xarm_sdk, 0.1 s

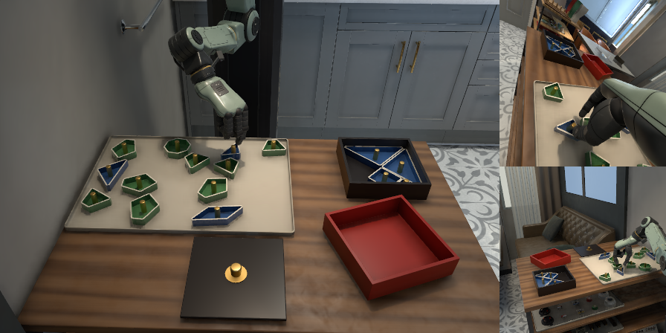R 429 52 72, 4 5 -100, 57 82 7, 10, tips 20 35 149, 21 77 151, 8 52 89, -13 49 79. Camera 1348 238 707, -78 -12 -62, -15 99 0
arm.set_servo_cartesian([429.0, 51.7, 71.9, 176.2, 0.0, 145.3])
arm.set_gripper_position(76)
arm.move_thumb(19.6, 35.2, 148.7)
arm.move_index(20.9, 77.1, 150.6)
arm.move_middle(8.1, 52.1, 89.4)
arm.move_ring(-13.4, 48.7, 79.3)

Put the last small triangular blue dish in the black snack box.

arm.set_servo_cartesian([429.0, 51.7, 65.8, 176.2, 0.0, 145.2])
arm.move_thumb(19.6, 34.5, 148.8)
arm.move_index(20.9, 76.9, 150.6)
arm.move_middle(7.8, 52.0, 89.9)
arm.move_ring(-13.4, 48.7, 78.8)
